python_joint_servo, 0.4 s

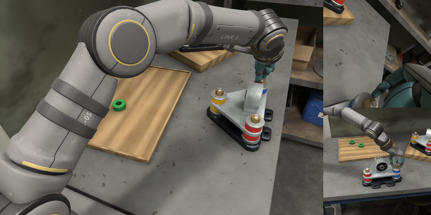R joints 9 49 -29 65 45 38 -35, 626 -240 95, 0 1 -100, 96 -26 0, 15, tips 12 20 105, 13 59 106, 6 37 62. Torso joints 531. Base. Camera 12 -246 516, 66 34 -67, 41 -91 -6
arm.servo_j([0.164, 0.852, -0.511, 1.140, 0.781, 0.671, -0.614])
arm.gripper.move(0.015)
arm.move_thumb(0.012, 0.020, 0.105)
arm.move_index(0.013, 0.059, 0.106)
arm.move_middle(0.006, 0.037, 0.062)
torso.move(0.531)
base.move(0.000, 0.000, 0.000)

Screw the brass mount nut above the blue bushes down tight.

arm.servo_j([0.159, 0.854, -0.516, 1.139, 0.778, 0.669, -0.602])
arm.gripper.move(0.007)
arm.move_thumb(0.012, 0.027, 0.105)
arm.move_index(0.012, 0.053, 0.106)
